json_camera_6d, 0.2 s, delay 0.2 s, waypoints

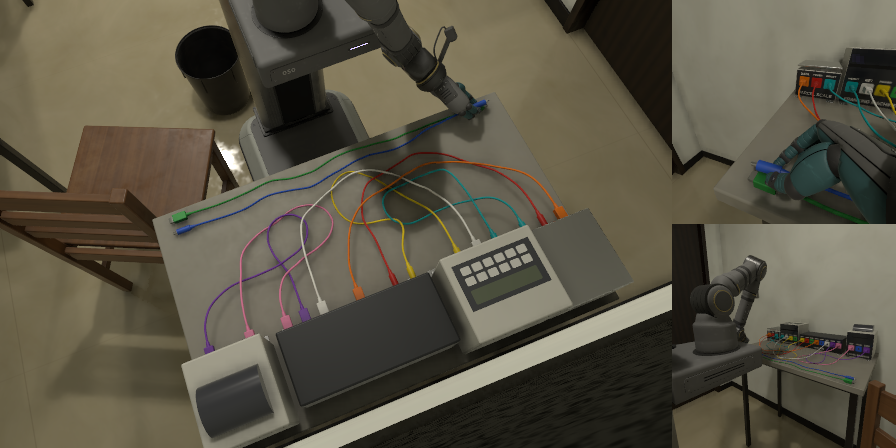R 296 -250 1090, 67 4 74, 33 88 -35, 1, tips 14 29 104, 14 48 105, 6 37 57. Base. Camera 974, -5 -35 -94
{"arm": {"position": [0.296, -0.250, 1.090], "rotation": [0.667, -0.475, -0.573, 0.330, 0.879, -0.345], "gripper": 0.001, "thumb": [0.014, 0.029, 0.104], "index": [0.014, 0.048, 0.105], "middle": [0.006, 0.037, 0.057]}, "base": [0.000, 0.000, 0.000]}

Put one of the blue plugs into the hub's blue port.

{"arm": {"position": [0.304, -0.211, 1.015], "rotation": [0.706, -0.321, -0.631, 0.100, 0.928, -0.360], "gripper": 0.000, "thumb": [0.015, 0.037, 0.102], "index": [0.015, 0.039, 0.102], "middle": [0.006, 0.037, 0.054]}, "base": [0.000, 0.000, 0.000]}
